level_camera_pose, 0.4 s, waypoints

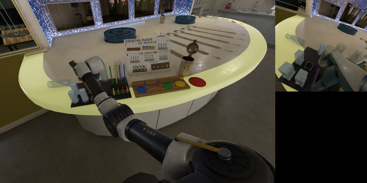R -305 466 598, -30 95 -7, -24 0 97, 62, tips 15 -6 125, 15 99 125, 6 44 74, -10 40 66, -21 39 59. Base. Head -35 41. Camera 595, 0 67 74, 100 -1 0
R424617399470595493476500597062t500500500i500500500m500500500r500500500l500500500 B500500500 E500500

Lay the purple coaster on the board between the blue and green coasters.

R424621399470595493476500597062 B500499500 E501500
